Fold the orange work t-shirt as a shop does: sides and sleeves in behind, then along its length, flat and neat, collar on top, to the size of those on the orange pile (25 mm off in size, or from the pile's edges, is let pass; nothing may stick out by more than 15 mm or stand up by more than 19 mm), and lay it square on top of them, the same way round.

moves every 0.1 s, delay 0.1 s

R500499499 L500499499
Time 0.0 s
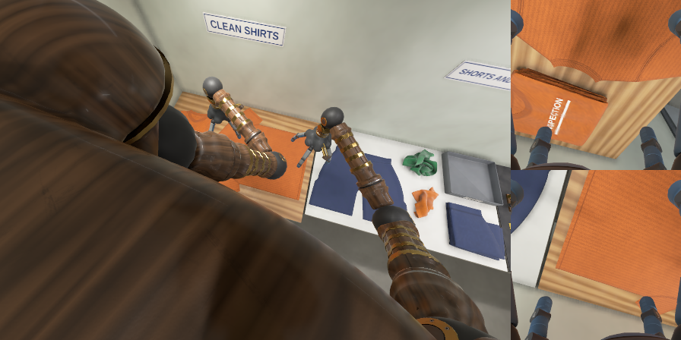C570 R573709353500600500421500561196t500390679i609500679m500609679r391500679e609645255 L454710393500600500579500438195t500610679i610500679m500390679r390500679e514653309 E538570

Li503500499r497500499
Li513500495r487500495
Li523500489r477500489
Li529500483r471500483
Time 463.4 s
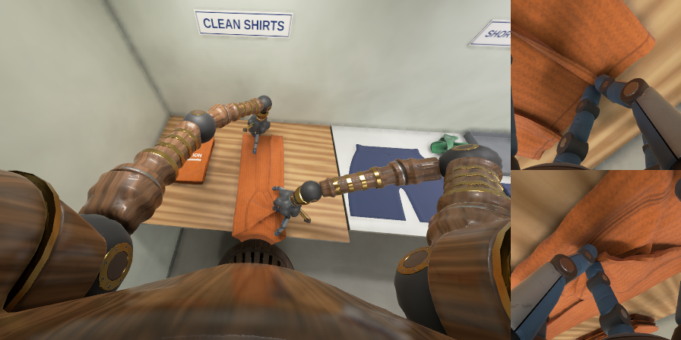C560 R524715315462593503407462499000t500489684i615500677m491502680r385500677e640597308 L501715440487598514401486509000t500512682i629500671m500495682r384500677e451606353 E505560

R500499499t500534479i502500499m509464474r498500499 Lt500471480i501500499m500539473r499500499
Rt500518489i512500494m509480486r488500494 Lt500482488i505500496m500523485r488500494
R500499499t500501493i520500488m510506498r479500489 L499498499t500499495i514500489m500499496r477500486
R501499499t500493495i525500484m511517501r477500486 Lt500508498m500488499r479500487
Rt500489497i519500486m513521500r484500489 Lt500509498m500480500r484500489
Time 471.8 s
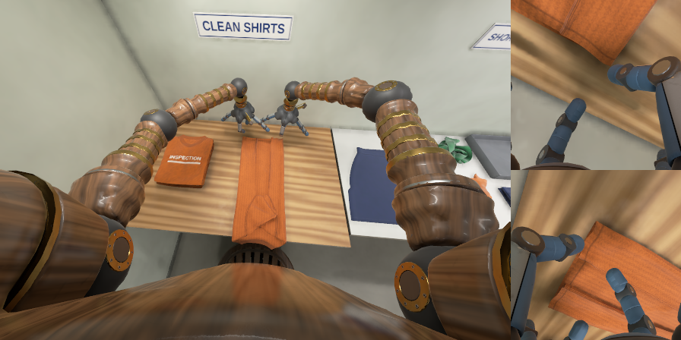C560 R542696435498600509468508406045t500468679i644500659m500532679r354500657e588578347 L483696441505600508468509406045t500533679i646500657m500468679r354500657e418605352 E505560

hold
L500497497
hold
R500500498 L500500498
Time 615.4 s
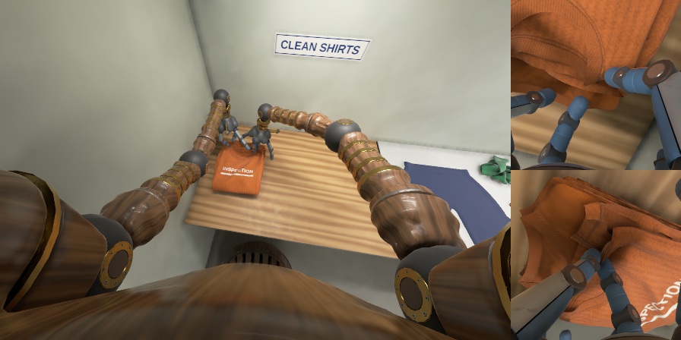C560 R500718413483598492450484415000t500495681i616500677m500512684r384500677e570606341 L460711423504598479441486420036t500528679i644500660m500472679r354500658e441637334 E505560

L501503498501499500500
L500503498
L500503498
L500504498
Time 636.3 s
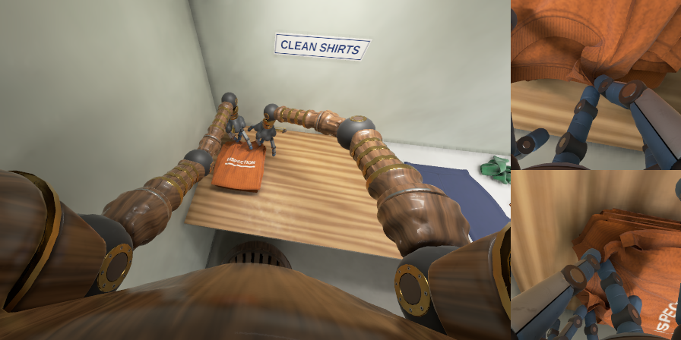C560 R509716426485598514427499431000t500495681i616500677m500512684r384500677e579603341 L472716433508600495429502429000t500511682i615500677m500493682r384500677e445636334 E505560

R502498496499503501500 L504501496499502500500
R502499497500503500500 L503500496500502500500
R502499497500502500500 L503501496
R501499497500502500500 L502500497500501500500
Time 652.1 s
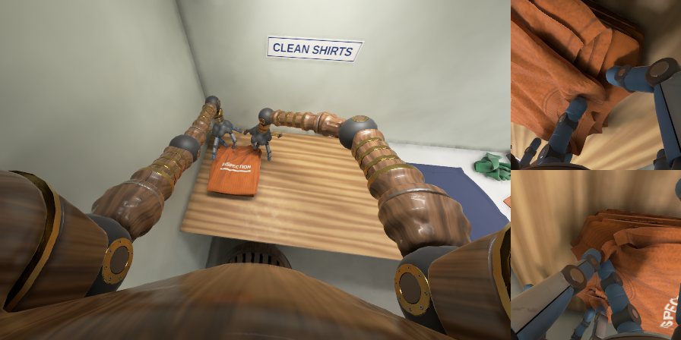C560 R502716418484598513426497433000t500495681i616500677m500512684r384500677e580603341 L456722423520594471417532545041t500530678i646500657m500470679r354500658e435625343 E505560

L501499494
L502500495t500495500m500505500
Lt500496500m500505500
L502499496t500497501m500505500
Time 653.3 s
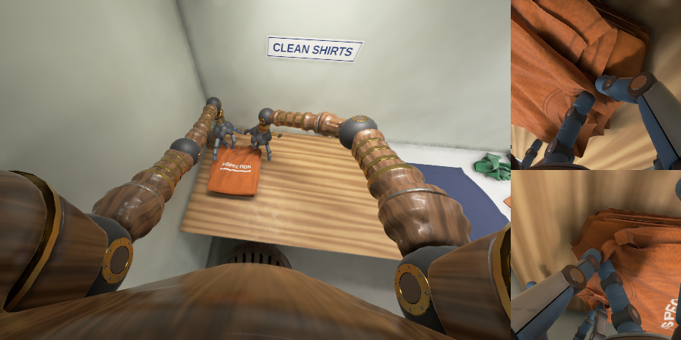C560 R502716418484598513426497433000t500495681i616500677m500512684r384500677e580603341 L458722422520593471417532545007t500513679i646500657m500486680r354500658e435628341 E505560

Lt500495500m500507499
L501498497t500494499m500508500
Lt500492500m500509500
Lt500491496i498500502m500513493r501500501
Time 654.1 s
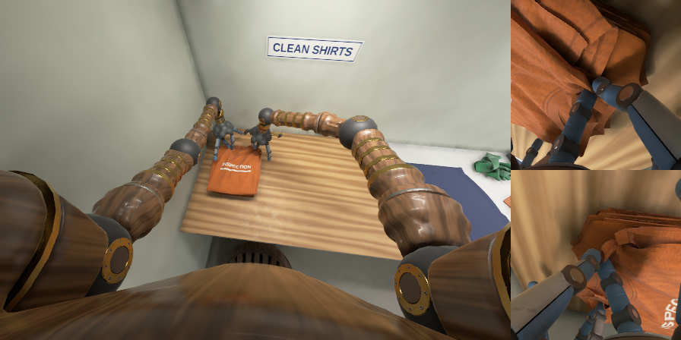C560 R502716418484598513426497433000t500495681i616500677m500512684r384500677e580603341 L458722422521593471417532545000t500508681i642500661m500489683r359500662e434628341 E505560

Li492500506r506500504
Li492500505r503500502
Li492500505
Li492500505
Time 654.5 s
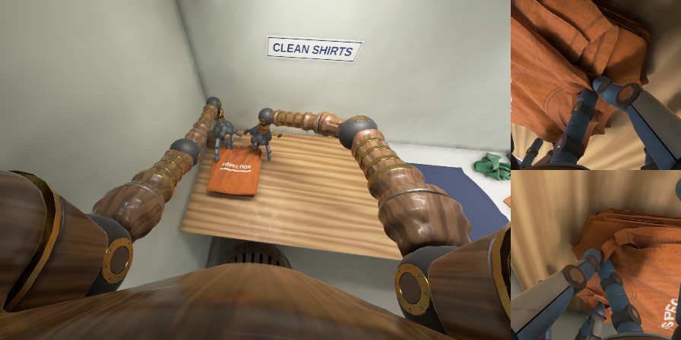C560 R502716418484598513426497433000t500495681i616500677m500512684r384500677e580603341 L458722422521593471417532545000t500509682i631500669m500491683r372500672e434628341 E505560

Li492500505r498500499
Li491500505
L500498497
Li495500502
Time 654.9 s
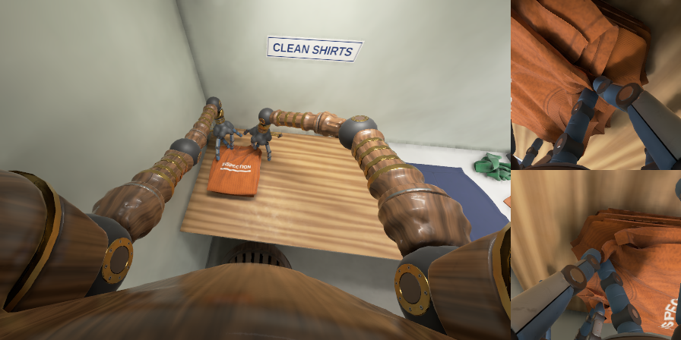C560 R502716418484598513426497433000t500495681i616500677m500512684r384500677e580603341 L458722422521593471417532545000t500509682i622500674m500491683r372500672e434628341 E505560

L500497497i496500501
R501498498 L500496497500499501500
R501498498500499500500 L499495497t500472482i498500501m500539474
L499495497501499501500t500478487i497500501m500530482r501500501
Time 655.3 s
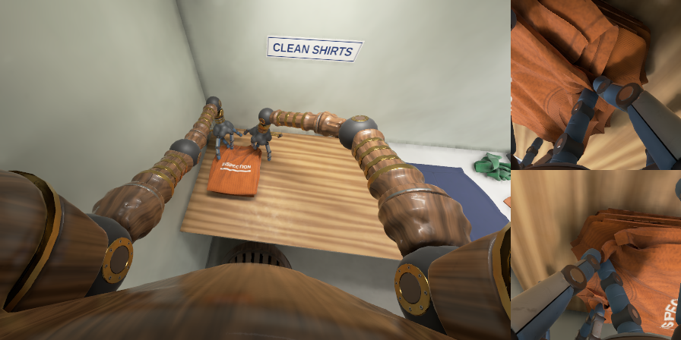C560 R502716418484598513426497433000t500495681i616500677m500512684r384500677e580603341 L458721422520594471416532544000t500509682i615500677m500491683r371500671e434628340 E505560

R500498499 L500495498t500482490i498500501m500524486
R500498499500499499500 L500495498501500501500
L499494499501499502500i501500500r499500499
R500499499500499500500 L498494498
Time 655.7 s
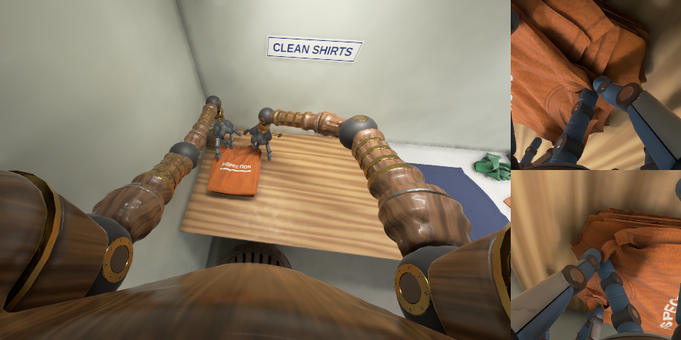C560 R502716418484598513427497432000t500495681i616500677m500512684r384500677e580602341 L457720422519594472416530544000t500509682i613500678m500490683r373500673e433630339 E505560

R500498499500499500500 L498494498500499502500i501500500
R499498499500498500500 L498495498500499502500
R499498500500498499500 L497494499501498502500i501500500
R499499500500498499500 L496494499501498502500
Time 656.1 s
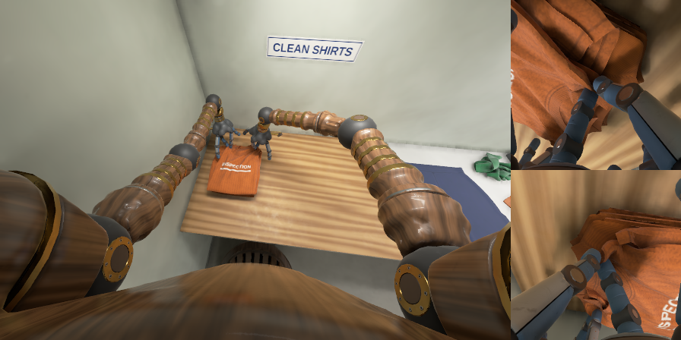C560 R501715419484598512428497431000t500495681i616500677m500512684r384500677e579602341 L456718422517595473414528543000t500509682i615500678m500490683r376500674e433631338 E505560

R498498501500498499500 L496495499501498502500
R497498501500497499500 L496495500502498503500
R497498501501497499500 L495496500502497503500
R497499502501497499500 L494496501502497503500
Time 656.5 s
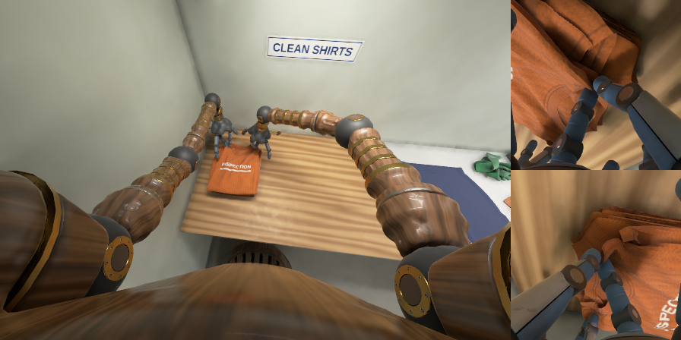C560 R500715420486598511431498428000t500495681i616500677m500512684r384500677e576602342 L454716423515596476412524540000t500509682i616500677m500490683r376500674e431634336 E505560

R496498502501496499500 L494496501502497503500
R495498502500496499500 L494497501502497503500
R496499503500496499500 L494497501502497503500
R495499502501496499500 L494497501502497503500
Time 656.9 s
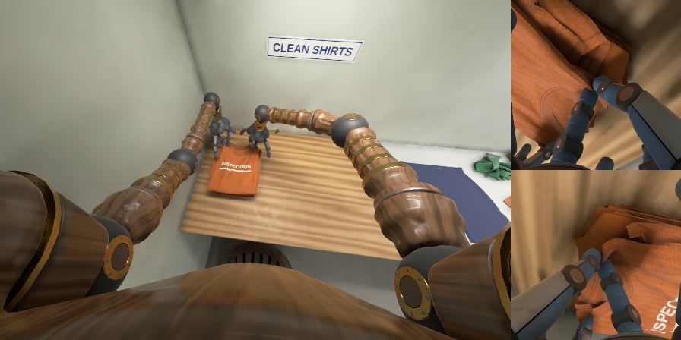C560 R498715421487598511435500424000t500495681i616500677m500512684r384500677e573602343 L451715424511597479409518536000t500509682i616500677m500490683r376500674e430635334 E505560

R495499501501497499500 L494498501501497503500
R496499501501497499500 L495498501501497502500
R497499501501497499500 L496498501502498502500
R497499501501497499500 L496499500502498503500
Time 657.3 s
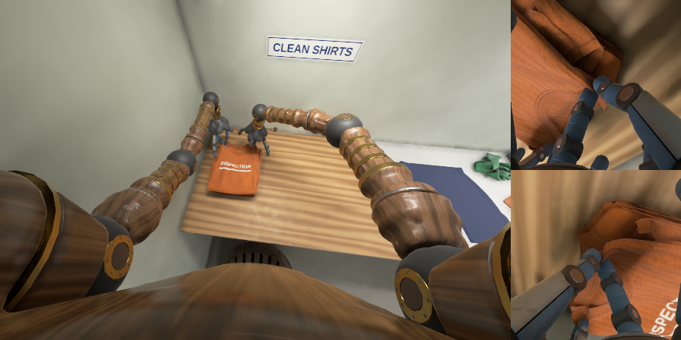C560 R496715423488599511439502421000t500495681i616500677m500512684r384500677e569602343 L448715425509598482406514532000t500509682i616500677m500490683r376500674e429636334 E505560

R496499501501497500500 L496499500501498503500
R497499501501497500500 L496499501501498502500
R498500501 L497499501
R497500500501498500500 L497500500501499502500
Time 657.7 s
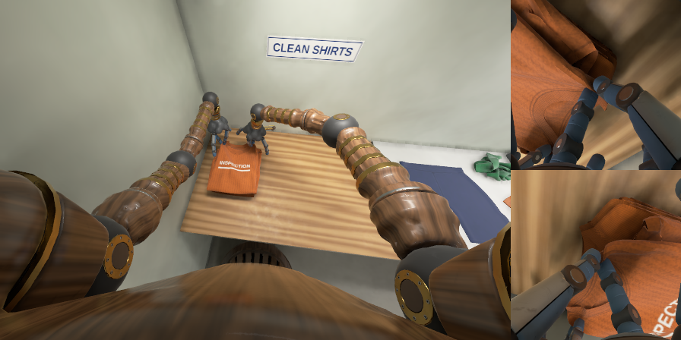C560 R494715424488599512443503418000t500495681i616500677m500512684r384500677e566603343 L446715426506599484405510530000t500509682i616500677m500490683r376500674e429636333 E505560

R497499500501498500500 L497499500502498502500
R498499500501498499500 L498499500
R499499500 L498499500501499501500
R499499500500499500500 L499499500501499502500
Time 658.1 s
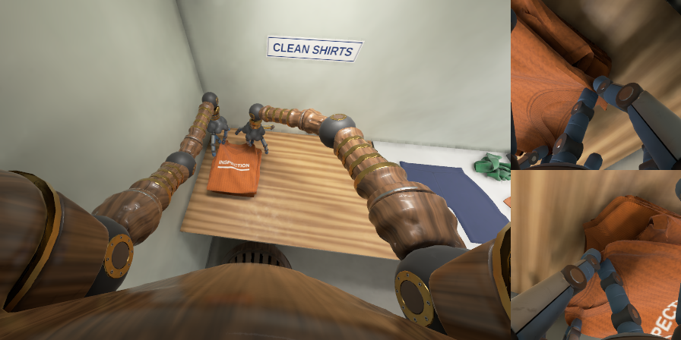C560 R493716425488599512445504416000t500495681i616500677m500512684r384500677e564603343 L444715427504599486404508528000t500509682i616500677m500490683r376500674e428637333 E505560

R499499499500499500500 L499499499
R499499499501499500500 L500499499500499501500
R500498499501499500500 L500499499
hold
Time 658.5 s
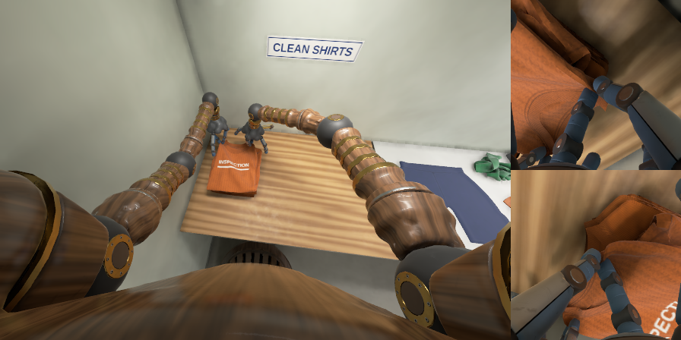C560 R492716425489599513447505416000t500495681i616500677m500512684r384500677e563603343 L444716428503599486404506526000t500509682i616500677m500490683r376500674e429637333 E505560

hold
R500499498
hold
hold
R501499498
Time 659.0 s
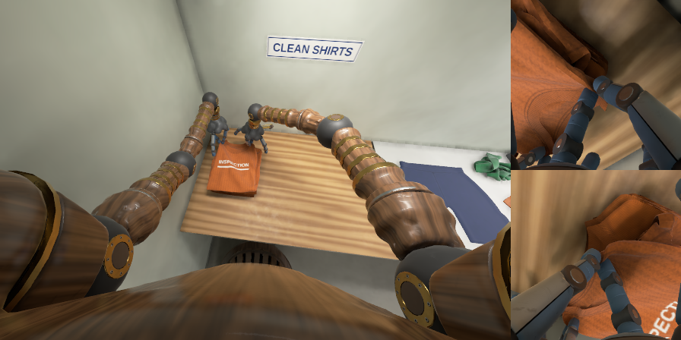C560 R492716425489599513447505415000t500495681i616500677m500512684r384500677e562603343 L444716428503599486404506526000t500509682i616500677m500490683r376500674e429637333 E505560

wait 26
R501499498 L501500498
R501501498500501500500 L501501498
R501502497 L501502498
R501502497500501500500 L502502498499500500500
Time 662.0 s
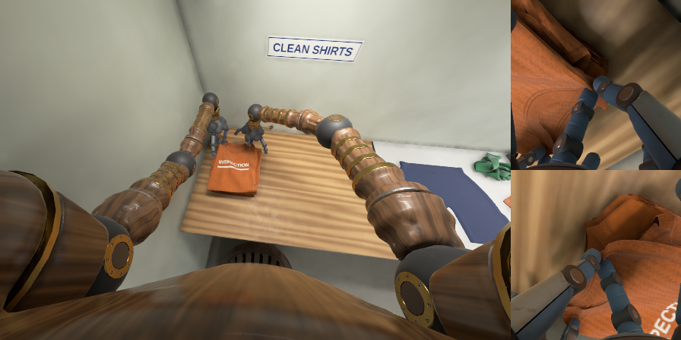C560 R492717425489599513446505416000t500495681i616500677m500512684r384500677e562603343 L444716428503599486404506526000t500509682i616500677m500490683r376500674e429637333 E505560

R501503498500502500500 L502502498
R501503498500502500500 L502502498
R501503497501502500500 L502503498
R501503497501502501500 L502503497499499500500
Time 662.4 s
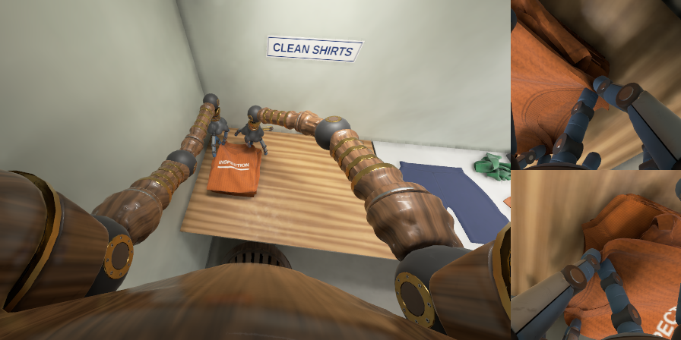C560 R492718425489599513444505417000t500495681i616500677m500512684r384500677e561604342 L444718427503599485404507526000t500509682i616500677m500490683r376500674e429636334 E505560

R501502497500502501500e493501499 L502502497
R502502498500502500500 L502501498499500501500
R501501498
L501500498
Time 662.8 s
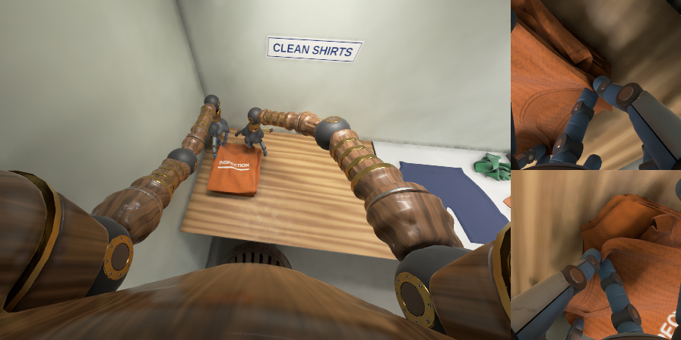C560 R492720424489598514442505419000t500495681i616500677m500512684r384500677e561605342 L445720427502599483403506525000t500509682i616500677m500490683r376500674e430635335 E505560

R501499498
hold
L501498498
hold
R501499498500501500500
hold
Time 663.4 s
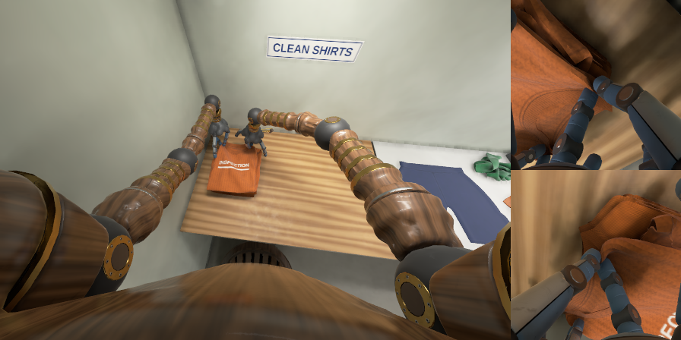C560 R492721424489598514442505419000t500495681i616500677m500512684r384500677e561605342 L445720427502599483403506525000t500509682i616500677m500490683r376500674e431634335 E505560

hold
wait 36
R501498499t500527483i502500499m500458470r498500499
R502497500t500510492i513500493m500481486r487500493
R502497500t500486497i523500487m500505493r483500491
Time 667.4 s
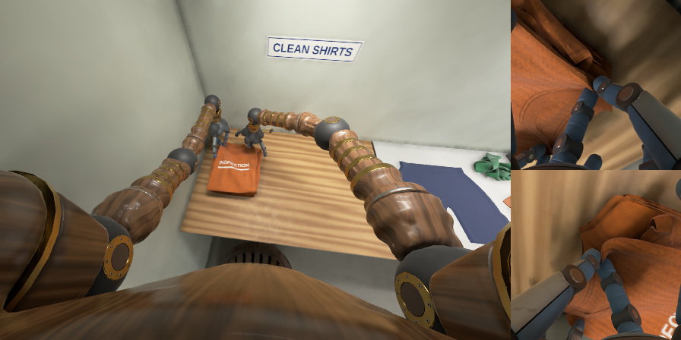C560 R492721424489598514441505419000t500495682i617500676m500512684r383500676e561605342 L445720427502599483403506525000t500509682i616500677m500490683r376500674e431634335 E505560

R502498500t500481497i526500483m500520498r478500486
R502498500t500476500i516500488m500521498r482500487
R503498500t500484500i508500493m500515500r487500490
R503497500t500493500m500504499
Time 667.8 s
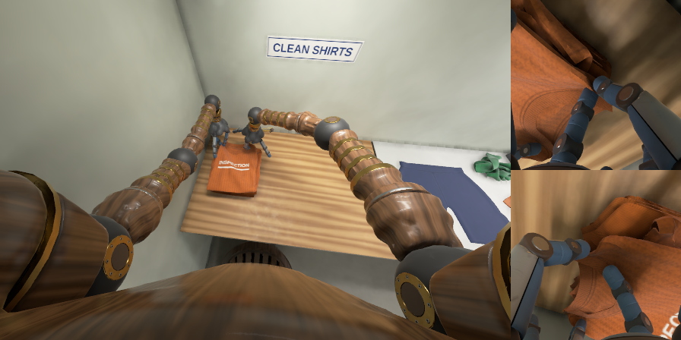C560 R492720425489598513441505419036t500473679i643500660m500529679r358500661e561605342 L445720427502599483403506525000t500509682i616500677m500490683r376500674e431634335 E505560

R502497500t500499500
R502496500500501501500m500499500
R502495499499503501500
R502494498497504501500
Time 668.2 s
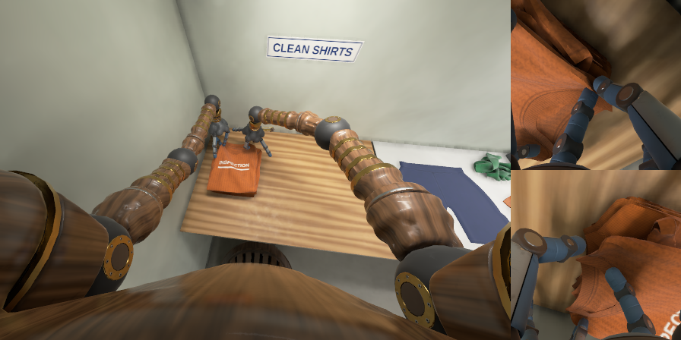C560 R493719426489598513440504420041t500470679i646500658m500530678r354500657e561605342 L445720427502599483403506525000t500509682i616500677m500490683r376500674e431634335 E505560

R501494498496505501500
R502493499496506502500
R502492498496506502500
R503492498496507502500 L502498498
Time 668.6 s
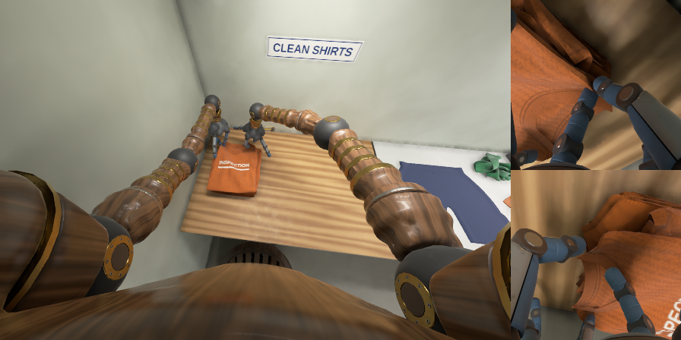C560 R493717425487599508434498425040t500470679i646500658m500530678r354500657e560604343 L445720427502599483403506525000t500509682i616500677m500490683r376500674e431635335 E505560

R503492497495508502500
R504492497495508502500
R503492497494509503500
R504493496494509503500 L500499498
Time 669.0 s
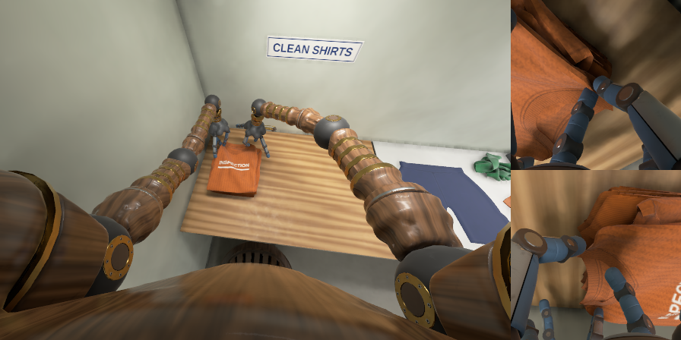C560 R494714425485599503425490434040t500470679i646500658m500530678r354500657e560604343 L445720427502599483403506525000t500509682i616500677m500490683r376500674e431635335 E505560

R504494495494509503500
R505494495494509502500
R506494495494509503500
R505496494494509503500
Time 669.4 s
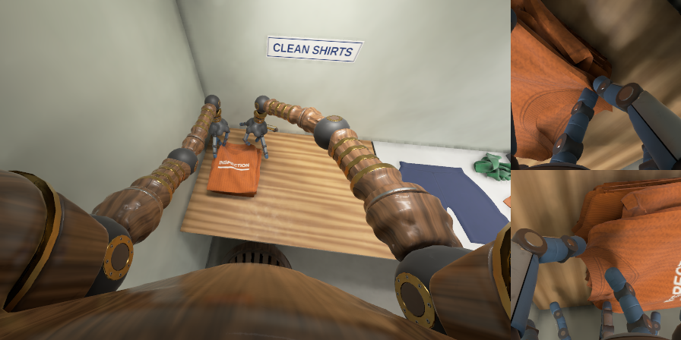C560 R495712424481598496417482447040t500470679i646500658m500530678r354500657e560604343 L445720427502599483403506525000t500509682i616500677m500490683r376500674e431635335 E505560

R506497494494509502500
R505497493494509502500
R505497494495508503500
R505498493495507502500
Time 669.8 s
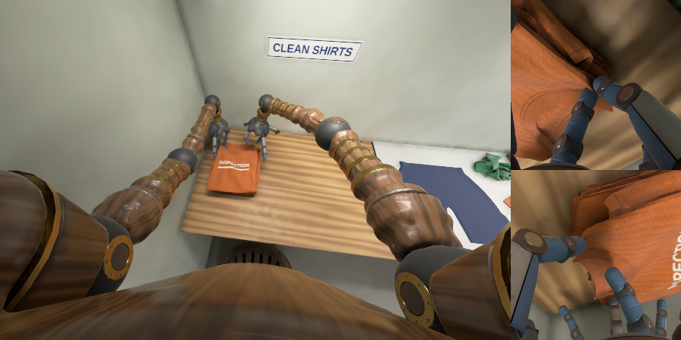C560 R497711422476597490412474461040t500470679i646500658m500530678r354500657e562605342 L445720427502599483403506525000t500509682i616500677m500490683r376500674e431635335 E505560

R505498493496506502500e496500501
R505498494496506502500
R505498495497505502500
R504500495497504501500
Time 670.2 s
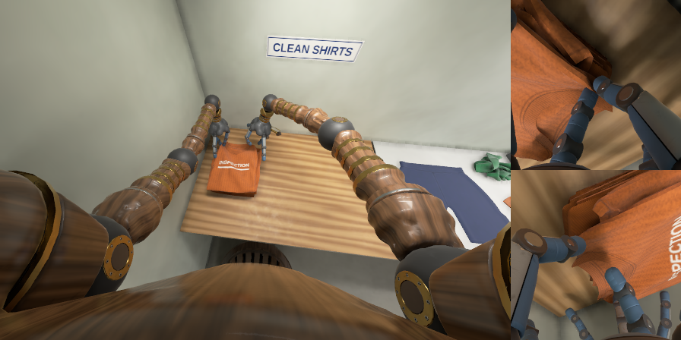C560 R499710420472595486409469472040t500470679i646500658m500530678r354500657e564605342 L445720427502599483403506525000t500509682i616500677m500490683r376500674e430635335 E505560

R503499496498504501500
R501498496
hold
hold
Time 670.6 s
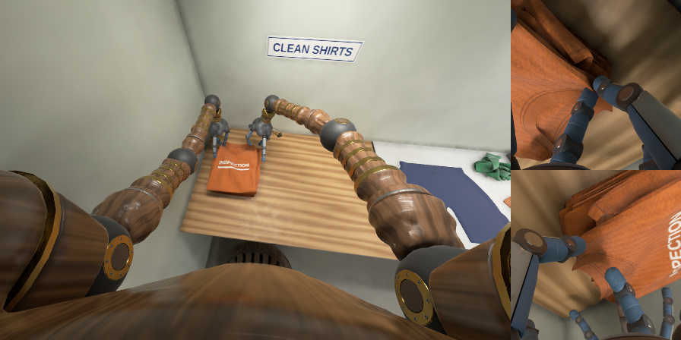C560 R499711419470594485408467476040t500470679i646500658m500530678r354500657e566606342 L445720427502599483403506525000t500509682i616500677m500490683r376500674e430635335 E505560

hold
hold
hold
R502498498
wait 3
R501500498
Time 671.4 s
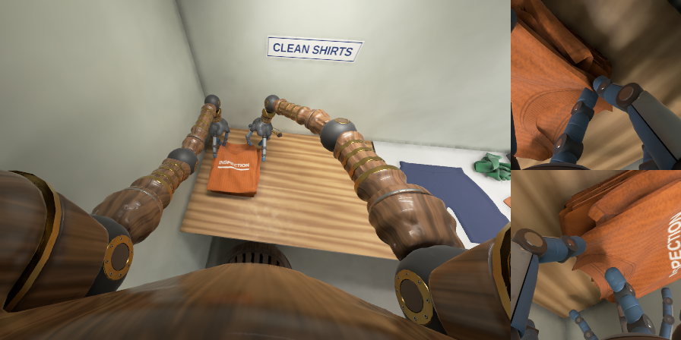C560 R500711419470594485409467476040t500470679i646500658m500530678r354500657e566606342 L445720427502599483403506525000t500509682i616500677m500490683r376500674e430635335 E505560

R501502498500501500500
R501504497
R501505498500501500500
R501506498500502500500
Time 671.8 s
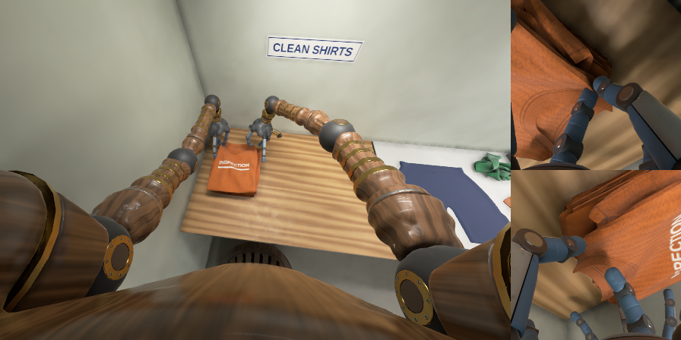C560 R500712419470594486408467477040t500470679i646500658m500530678r354500657e565607341 L445720427502599483403506525000t500509682i616500677m500490683r376500674e430635335 E505560

R501507498500502500500
R501508498500502500500
R501508498500503500500
R501507498
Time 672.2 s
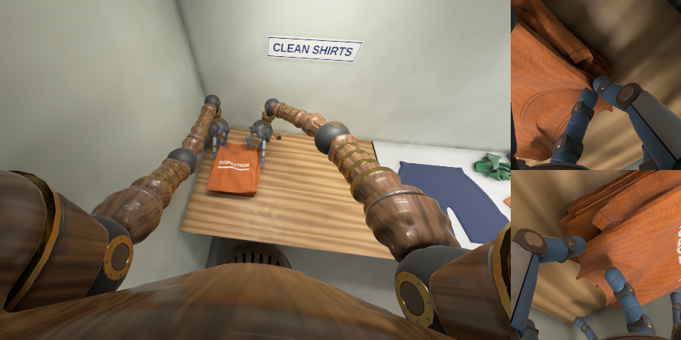C560 R500716419470594486408467480040t500470679i646500658m500530678r354500657e562609341 L445720427502599483403506525000t500509682i616500677m500490683r376500674e430635335 E505560

R501506498501502500500
R501506498501502500500
R502505498500502500500
R501504497
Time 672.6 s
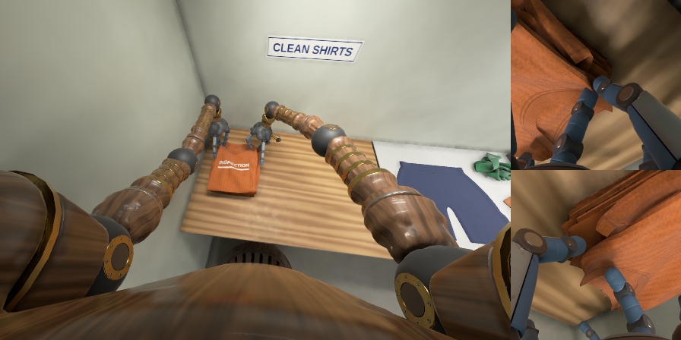C560 R500720420469594487407467483040t500470679i646500658m500530678r354500657e560610340 L445720427502599483403506525000t500509682i616500677m500490683r376500674e430635335 E505560

R500502497500501500500
R501500497
hold
R501498496501500500500
